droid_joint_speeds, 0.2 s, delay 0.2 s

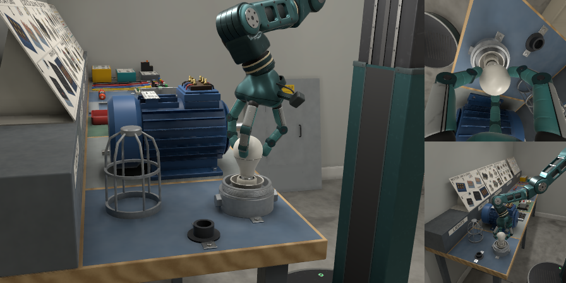R joints -28 41 42 19 -105 42, 496 239 131, 17 -4 -99, 96 -21 17, 53, tips 0 -35 152, 30 17 152, -30 17 152. Torso joints 842. Base. Camera 928 1007 387, -40 -88 -27, -91 41 2

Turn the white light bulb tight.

[0.03, -0.28, 0.52, 0.19, 0.78, 1.86, 0.74, 0.000, 0.000, 0.000, 0.000, 0.000, -0.005, 0.000, 0.000, 0.000, 0.000, 0.000, 0.000, 0.00]
